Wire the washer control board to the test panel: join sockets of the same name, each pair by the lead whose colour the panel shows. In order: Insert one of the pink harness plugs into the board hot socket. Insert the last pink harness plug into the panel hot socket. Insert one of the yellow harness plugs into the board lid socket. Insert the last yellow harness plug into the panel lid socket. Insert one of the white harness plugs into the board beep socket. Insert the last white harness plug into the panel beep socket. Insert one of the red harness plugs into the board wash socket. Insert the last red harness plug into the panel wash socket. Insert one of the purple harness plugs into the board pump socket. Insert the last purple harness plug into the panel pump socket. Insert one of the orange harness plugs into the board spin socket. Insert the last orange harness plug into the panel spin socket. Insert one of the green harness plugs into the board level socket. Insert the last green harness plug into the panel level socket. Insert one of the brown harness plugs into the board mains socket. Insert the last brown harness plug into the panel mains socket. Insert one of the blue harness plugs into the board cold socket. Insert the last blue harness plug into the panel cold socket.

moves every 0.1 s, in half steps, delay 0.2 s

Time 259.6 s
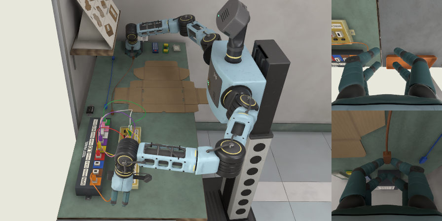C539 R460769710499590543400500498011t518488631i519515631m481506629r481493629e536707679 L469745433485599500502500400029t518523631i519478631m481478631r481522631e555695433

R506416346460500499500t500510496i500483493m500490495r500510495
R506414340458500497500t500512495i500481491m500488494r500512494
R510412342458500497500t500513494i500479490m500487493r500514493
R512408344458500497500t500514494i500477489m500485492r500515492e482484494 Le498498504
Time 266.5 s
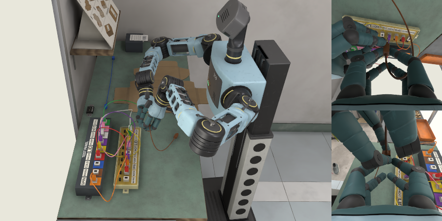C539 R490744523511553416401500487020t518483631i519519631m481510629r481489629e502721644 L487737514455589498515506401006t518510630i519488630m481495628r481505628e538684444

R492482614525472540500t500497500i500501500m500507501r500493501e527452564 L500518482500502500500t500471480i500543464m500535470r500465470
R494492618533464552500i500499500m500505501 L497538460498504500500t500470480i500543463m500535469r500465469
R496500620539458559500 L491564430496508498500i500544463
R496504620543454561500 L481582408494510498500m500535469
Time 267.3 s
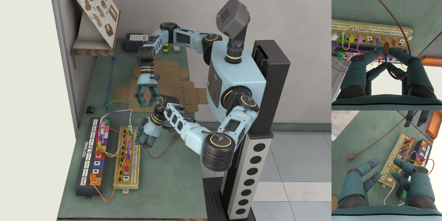C539 R487742559503581442424464446028t518478631i519522631m481521631r481479631e511709662 L482752497457590499508503400005t518509629i519488630m481495628r481505628e549693435

R496510622551440543500 L421570433494508500500e480518508
R496510622553438539500 L431558457e468510514
R496510622554436533500 L446542477e464508517
R496508620554436529500 L466526492
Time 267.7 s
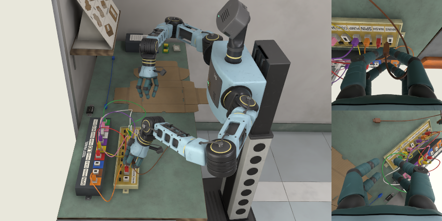C539 R486743578496594465455467417028t518478631i519522631m481522631r481478631e517705668 L470764485458591499503500400005t518509629i519488630m481495628r481505628e548697436

R496508614554438525500 L482514498
R499508598548446523500
R499506578538458517500 L500502500500500500500
R499504552526470510500
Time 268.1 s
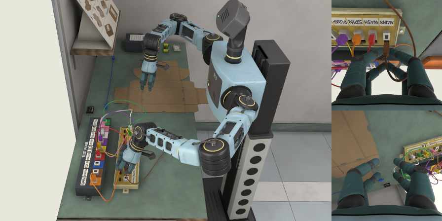C539 R485745595490599487486486402028t518478631i519522631m481522631r481478631e521703671 L465767484458591498503500400005t518509629i519488630m481495628r481505628e545697437

hold
hold
R502502504
hold
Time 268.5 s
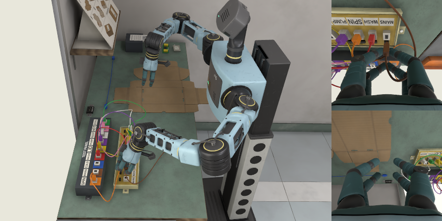C539 R485745604485599499503499400028t518478631i519522631m481522631r481478631e524702673 L465767484458591498503500400005t518509629i519488630m481495628r481505628e545697437

hold
L502516500504500500500
L500530498508500500500
L500534498
L502528498506502500500
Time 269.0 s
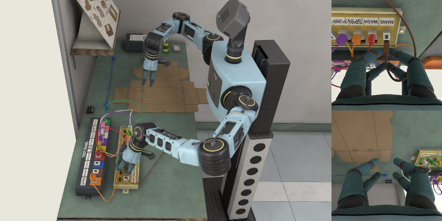C539 R485745604485599499503500400028t518478631i519522631m481522631r481478631e524702673 L465768484458591499503501400005t518509629i519488630m481495628r481505628e545698437

L502522500
L502520500
L502520500
L502520500
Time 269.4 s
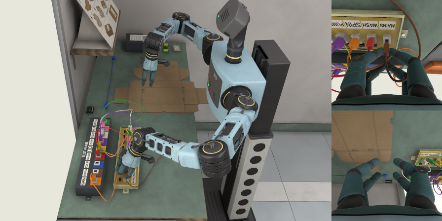C539 R485745604485599499503500400028t518478631i519522631m481522631r481478631e524702673 L465773483458591502502504400005t518509629i519488630m481495628r481505628e545700437

L502520498
L502520498
L502520498
hold
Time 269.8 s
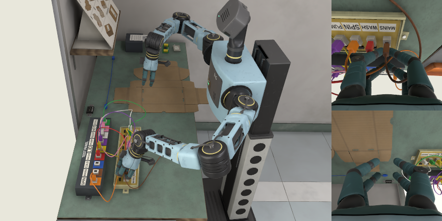C539 R485745604485599499503500400028t518478631i519522631m481522631r481478631e524702673 L465774483458591503502504400005t518509629i519488630m481495628r481505628e545700437

hold
hold
L502526496
L502536496
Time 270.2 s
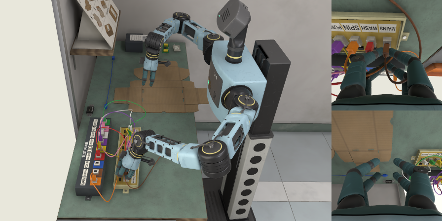C539 R485745604485599499503500400028t518478631i519522631m481522631r481478631e524702673 L465775484458591503502504400005t518509629i519488630m481495628r481505628e545700437

L502536496
hold
L502516498
L502506498
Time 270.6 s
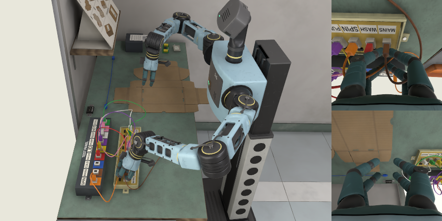C539 R485745604485599499503499400028t518478631i519522631m481522631r481478631e524702673 L465776483458591503502504400004t518509629i519488630m481495628r481505628e544701437

L502502498
hold
L502504498
hold
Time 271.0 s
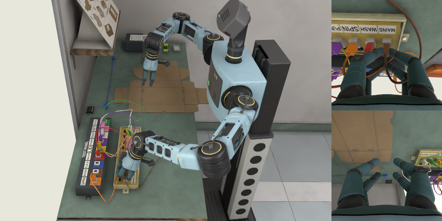C539 R485745604485599499503500400028t518478631i519522631m481522631r481478631e524702673 L465776483458591503502504400005t518509629i519488630m481495628r481505628e545701437

hold
hold
R508506484500512500500 Lt501474483i500541468m500532473r500468473
R514512466500528498500 Lt501486493i500526485m500517489r500483489
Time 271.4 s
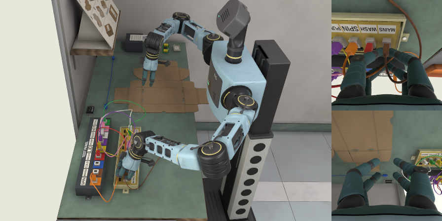C539 R485745604485599499503500400028t518478631i519522631m481522631r481478631e524702673 L465776483458591503502504400005t518509629i519488630m481495628r481505628e545701437

R527520432498556496500e437502455 L504500498t500503500i500503498m500496501r500505501
R537528403496578494500 L508492498t500509502i500494501m500487504r500513504
R548534379496598492500 L516472498t500509502i500493501m500488503r500512503
R554538365498610492500 L526450496t500510502i500491501m500488503r500512503
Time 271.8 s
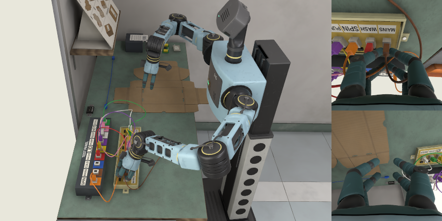C539 R488747596487599502479499402028t518478631i519522631m481522631r481478631e516703667 L465775483458591503502504400010t518513630i519486631m481492629r481509629e545701437

R558540359498618492500 L538424499i500493500m500491501r500509501
R560540357500622494500e414522347 L548406497i500496500
R560540355502622496500e430518339 L552392495500500498500t500501500r500503500
R560542355504622498500e448522335 L552388487e560474481
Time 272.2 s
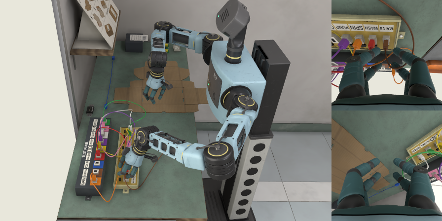C539 R496753574494600508426501432028t518478631i519522631m481522631r481478631e500706646 L470765483458590503502504400028t518522632i519478631m481479631r481521631e551698434

R560546359506622500500 L541400465500500494500
R558550365508622502500 L527420436498500488500
R554562381510616502500 L505450400498500482500
R549574403510608502500 L488472372496500478500
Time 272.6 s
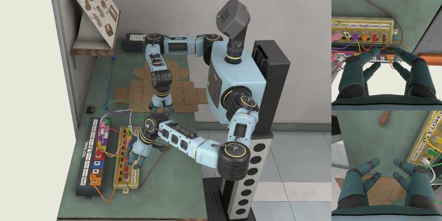C539 R504759554501599512401503484028t518478631i519522631m481522631r481478631e493709626 L476750479459591502503504400028t518522632i519478631m481478631r481522631e558696432

R539574433508588502500 L476488352496502474500
R527562458506566504500 L472494346496502474500
R516542480504540502500 L472496350496500474500e466486510
L474498358496500476500
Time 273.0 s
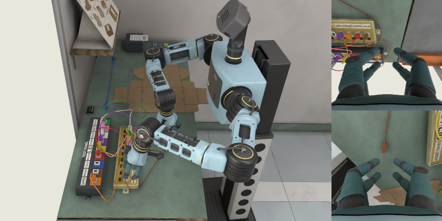C539 R512771538508598517410501543028t518478631i519522631m481522631r481478631e495717605 L474746456472596502502502400028t518522632i519478631m481478631r481522631e562695431

L478498384496500482500
L485498414496500488500
L493500450496500492500
hold
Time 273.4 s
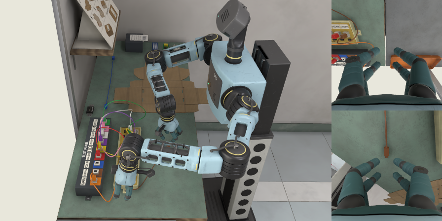C539 R513773537510598517414500551028t518478631i519522631m481522631r481478631e495719604 L470745436483599501502501400028t518522632i519478631m481478631r481522631e556694433

hold
hold
hold
hold
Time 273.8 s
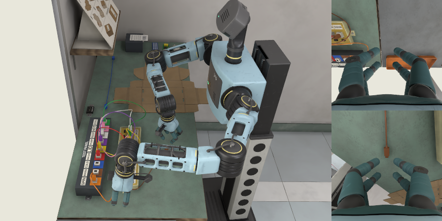C539 R513773537510598517414500551028t518478631i519522631m481522631r481478631e495719604 L470745433485599500502500400028t518522632i519478631m481478631r481522631e555693433

hold
L500500504
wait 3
R502516504502500500500t500501500i500499500m500499500
R502534508504498498500t500505499i500494499m500493499r500505499
R504556512t500501500i500499500m500499500r500500501
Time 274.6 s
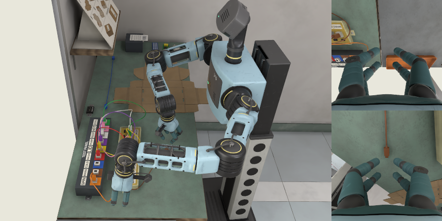C539 R513774537510598517414500551028t518478631i519522631m481522631r481478631e495719604 L469745433485599500502500400028t518522632i519478631m481478631r481522631e555693433

R504568516504496498500r500501501
R506562514t500499500m500502500
R506548512t500505500i500495500m500495500r500505500
R504530508i500495500m500495500r500506500e502506498
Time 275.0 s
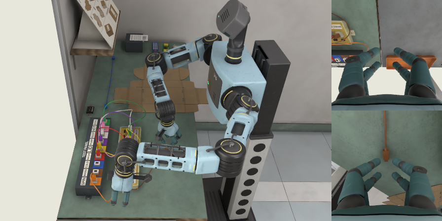C539 R513782539511598519413500549024t518479631i519520631m481520631r481479631e496722604 L469745433485599500502500400028t518522632i519478631m481478631r481522631e555693433

R504518506500500500500t500505500i500495500r500506500e500498498
R502508504t500505500i500495500m500495500r500506500
Rt500505500i500495500m500495500
Rt500513495i500481492m500481492r500519491
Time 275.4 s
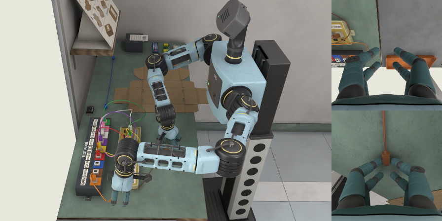C539 R514786540511598520413500549015t518484631i519516631m481516631r481485631e497724604 L470745433485599500502500400028t518522632i519478631m481478631r481522631e555693433

R500504504t500523488i500468480m500469481r500532480
R500494504t500524487i500466478m500470480r500531479
R502478502t500520490i500470482m500478486r500522486
R502452502498498498500t500516492i500475486m500482490r500518489
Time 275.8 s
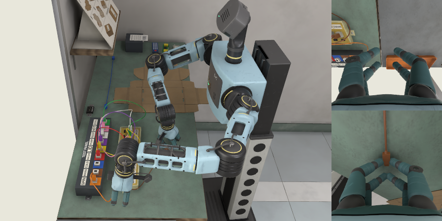C539 R513786540511598519413500549008t518488630i519512630m481505628r481495628e496723604 L469745433485599500502500400028t518522632i519478631m481478631r481522631e554693433

R500432500496494496500t500510495i500483492m500491495r500510495
R496424496488486488500t500507497i500488495m500496498r500505498
R494428492478476480500t500509496i500485493m500493496r500508496
R490440486466464472500t500513494i500481490m500487493r500513493
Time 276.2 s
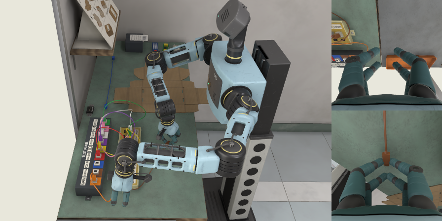C539 R513778540512598518412502548009t518487630i519512630m481506628r481495628e496721605 L469745433485599500502500400028t518522632i519478631m481478631r481522631e555693433

R486452482457456463500t500516493i500476487m500483490r500517490 L504498506500502500500
R484460478449450459500t500519491i500472484m500479487r500520487 L510492518500512500500
R484464476445448457500t500521489i500469480m500476484r500524483 L519482538502528498500
R484466476441448461500t500522489i500467479m500475483r500525483 L535468573504556494500
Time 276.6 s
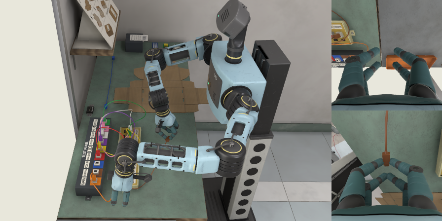C539 R512768536528596502406527523009t518487630i519512630m481506628r481495628e495721612 L470745433485599500501500400028t518522632i519478631m481478631r481522631e555693433

R484466478438450465500 L549452603506580490500
R484468478434452469500i500467478r500525482 L562442627508600490500
R482468478430454471500 L568434643512612490500e504482502
R482468476428456473500t501520490i500470481m500477485r500522485 L572432649514618492500e494476506
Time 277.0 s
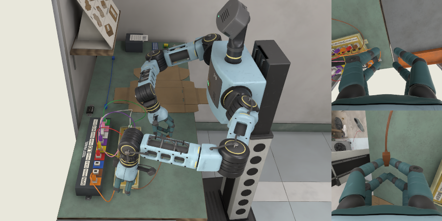C539 R510762531549585483413547485008t518488630i519512630m481506628r481496628e496726616 L476738447490599507465503406028t518522632i519478631m481478631r481522631e557692433

R484468476426460473500t501522489i500467479m500475483r500525483 L574430651518622494500
R484468476424462477500t500519490i500470481m500478485r500522485 L576430651522622498500
R486470476420466479500t500521490i500468480m500476484r500524484 L576430651526622500500
R486470476418472483500t500522489i500467478m500475483r500525482 L576432653530620504500
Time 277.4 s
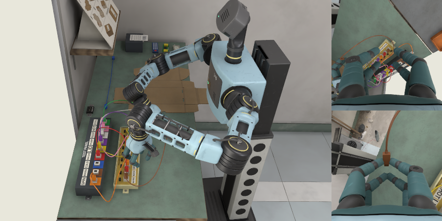C539 R507756527567566466428546448008t519487630i519512630m481506628r481496628e499732616 L487727470501598518416510446028t518522632i519478631m481478631r481522631e557689433

R486470476416476485500 L572436653532618506500e460472521
R486470476418480485500 L562450653536614511500e454474525
R488472478424482487500t500520490i500469481m500477485r500522485 L550464647536606513500
R490478482438486489500t500517492i500472484m500480488r500519488 L536484625532586510500
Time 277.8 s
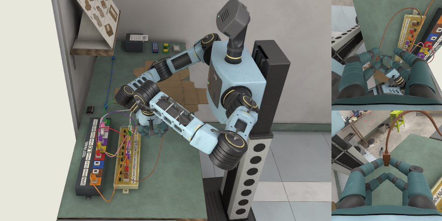C539 R505750523578541453441522422008t519488630i519512630m481506628r481496628e503738613 L498717494513595528401510509028t518522632i519478631m481478631r481522631e551686436

R494484486454488493500t500515494i500476487m500483491r500516491 L523496594526564508500
R498492492472494496500t500509497i500484493m500492496r500508496 L513504560518540504500
hold
hold
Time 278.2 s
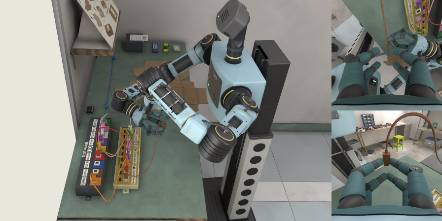C539 R503747520583522450448501415009t519487630i519512630m481506628r481495628e505741607 L502715511521591535413501549028t518522632i519478631m481478631r481522631e544684440

Ri500485493r500508496
Rm500492496
hold
hold
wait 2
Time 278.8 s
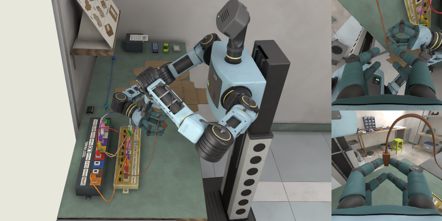C539 R503747519583521449448500415010t519487630i519512630m481507628r481495628e505742607 L503715512522591536414500552028t518522632i519478631m481478631r481522631e543685440

R502500504
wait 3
L506518510500498502500t500498500i500502500m500502500r500499500
L510538518t500494498i500508498m500508498r500493498
L518564528500496502500t500498500i500501500m500502500r500499500
L521584536502496500500i500501500m500501500r500499500e498520496
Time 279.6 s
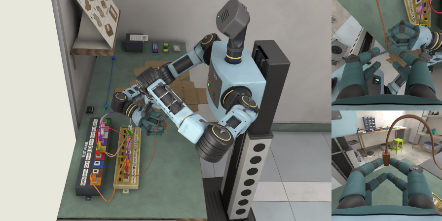C539 R503747520583521449448500415010t519487630i519512630m481507628r481495628e505742607 L503717513521591537414499551024t518520631i519480631m481480631r481520631e544686440

L523590538e498518496
L523584538
L520566530
Ri501485493r500507496 L514546522t500494500i500505500m500505500r500495500
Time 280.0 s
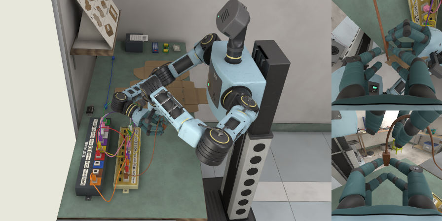C539 R503747520583521449448500415010t519487630i519512630m481507628r481495628e505741607 L506730519521590537413499550023t518520631i519481631m481481631r481519631e543689439

Ri501485493 L508528512500498502500
Ri501485493 Lt500494500i500505500m500505500
Ri501485493r500508496 L502508504t500494500i500505500m500505500r500495500
Ri501485493 Li500505500m500505500r500495500
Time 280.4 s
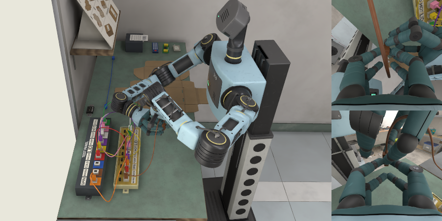C539 R503747520584521449448500415010t519487630i519512630m481506628r481495628e505741607 L508736521520590538413499549013t518514631i519485631m481485631r481515631e542690439

Ri502485493 Lt500498500i500501500m500501500r500499500
Rt500507497i501488495m500494497r500506497 Lt500490495i500515493m500514494r500487494
R500500502t500502499i500496498m500498499r500502499 Lt500483490i500526485m500524486r500477486
R498500504t500499500i500501500m500501500r500499500 Lt500485492i500524487m500521488r500480489
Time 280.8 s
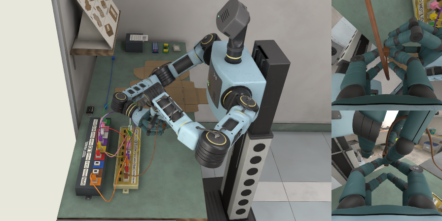C539 R503747520583521449448500415010t519487630i519512631m481506628r481495628e505741607 L507737521520590538413499549008t518511631i519487631m481490630r481510630e542691439

R486498512t500497500i500503500m500503500r500497500 Li500523489m500515492r500485492
R472494526500498504500t500495500i500505500m500505500r500495500 L500500500t500482491i500528485m500520488r500480489
R455490551502496512500t500493500i500506500m500509501r500490501e476468518 L488500494496488500500t500473483i500540471m500532475r500468476
R445486577506492524500i500506500m500511502r500488502e469456536 L470502486490472500500t500469479i500544463m500536468r500464469
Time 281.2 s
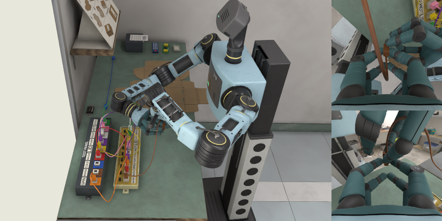C539 R501746521583521449448500415016t519483630i519516631m481509628r481492628e505741607 L508737521520590538413499549006t518510630i519488631m481495628r481506628e542691439

R450488605511486542500m500509502r500490502 L438504471482446498500r500464469
R460490625515482558500m500506502r500493502 L409504457476422498500
R474492640519478570500m500504501e474436606 L387504444472400498500e486476514
R480494646521476578500e480420622 L373504438472386500500e480474520
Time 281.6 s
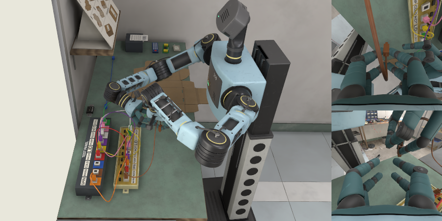C539 R493745535581539455454494412027t519478631i519521631m481519630r481481630e500734616 L499737517513593535404503528005t518509630i519488630m481496628r481505628e542689440

R486496650523474580500i500501500e490412628 L365506434476380504500e478474520
R488498652523474580500r500499500e506410628 L363508432482376508500e474478524
R490500652523472580500e522414626 L363512432488376512500e472482526
R492500652523472580500e538426623 L361514430494374516500e468486528
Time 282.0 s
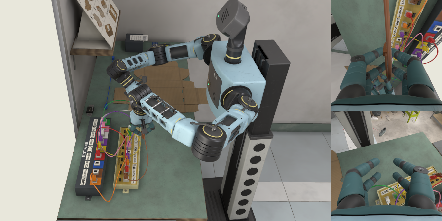C539 R489744558560574470469488406028t519478631i519522631m481522631r481479631e499722636 L478738507494597524406503466005t518509630i519488630m481496628r481505628e539686443

R492500652525472582500 L363516430500374520500e466492530
R492500650525474580500 L363518430506376524500e464494531
R492502644523476578500 L369524434510384526500
R494502634521476572500 L379532440512394526500t500470480i500544462m500536468
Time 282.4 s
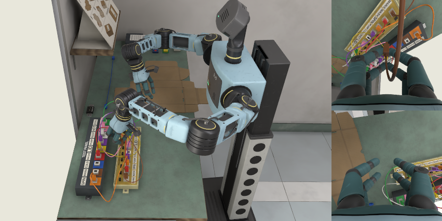C539 R487745579530594485486489402028t519478631i519522631m481522631r481478631e503714651 L458740497477596513442497419005t518509630i519488630m481496628r481505628e535684446

R496502608517480560500 L403550453512418522500
R499502580513486544500 L428566467508442518500
R499500546510492526500 L454580481504468512500
L474586490502484508500
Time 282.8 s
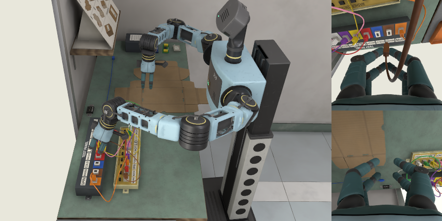C539 R485745601490599497501497400028t519478631i519522631m481522631r481478631e521707671 L438747487460592501496499400005t518509630i519488630m481496628r481505628e528687452

L486576496
R502502502 L492558498
L498536500
hold
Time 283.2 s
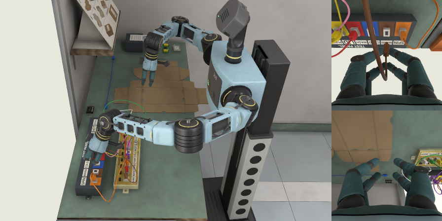C539 R484745604485599499503500400028t519478631i519522631m481522631r481478631e523707672 L434759486458591498503500400005t518509630i519488630m481496628r481505628e525692454

hold
hold
hold
hold
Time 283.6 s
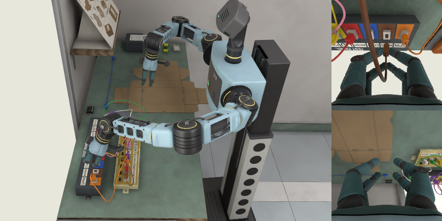C539 R484745604485599499503500400028t519478631i519522631m481522631r481478631e524707673 L434761486457590498503500400005t518509630i519488630m481496628r481505628e525693454

hold
hold
R502502498 L504500498
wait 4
L502510498502498498500e496496506
L502518498504498498500t501470481i500544461
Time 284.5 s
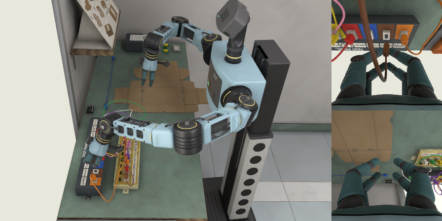C539 R484745604485599499503500400028t519478631i519522631m481522631r481478631e523707672 L434761486457590498503500400005t518509630i519488630m481496628r481505628e525693453

L502524498506498498500
L502524498506498498500
L504524498506498498500
L504520500
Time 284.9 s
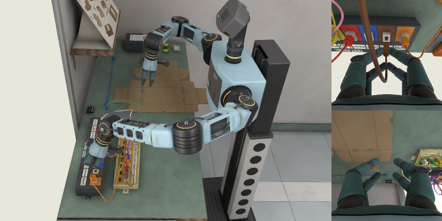C539 R484745604485599499503500400028t519478631i519522631m481522631r481478631e523707672 L434763485458591500504502400005t519509630i519488630m481496628r481505628e524693454

L502520500
L502518500
L502518500
L502518498
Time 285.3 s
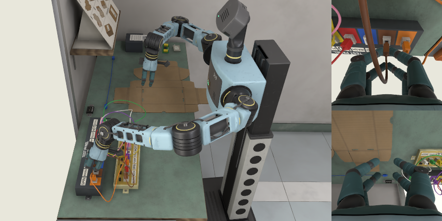C539 R484745604485599499503500400028t519478631i519522631m481522631r481478631e523707672 L434767485459591502505504400005t519509630i519488630m481496628r481505628e524696454

L502520498
L502524496
hold
hold
